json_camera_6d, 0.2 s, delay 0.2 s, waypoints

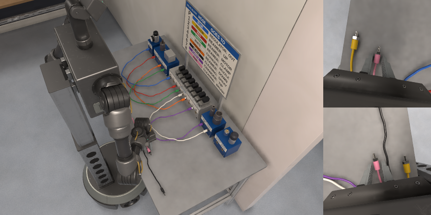R -79 250 1566, 13 77 63, -90 35 -25, 26. L -403 -250 1919, -15 31 94, 89 -37 26, 26. Base. Camera 1437, 0 -58 -82
{"right": {"position": [-0.079, 0.250, 1.566], "rotation": [0.416, 0.535, -0.735, -0.901, 0.354, -0.252], "gripper": 0.026}, "left": {"position": [-0.403, -0.250, 1.919], "rotation": [-0.427, -0.877, 0.218, 0.892, -0.370, 0.259], "gripper": 0.026}, "base": [0.000, 0.000, 0.000]}

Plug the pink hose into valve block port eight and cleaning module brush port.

{"right": {"position": [-0.079, 0.250, 1.567], "rotation": [0.418, 0.537, -0.733, -0.898, 0.365, -0.245], "gripper": 0.000}, "left": {"position": [-0.403, -0.250, 1.920], "rotation": [-0.428, -0.877, 0.220, 0.892, -0.371, 0.257], "gripper": 0.000}, "base": [0.000, 0.000, 0.000]}
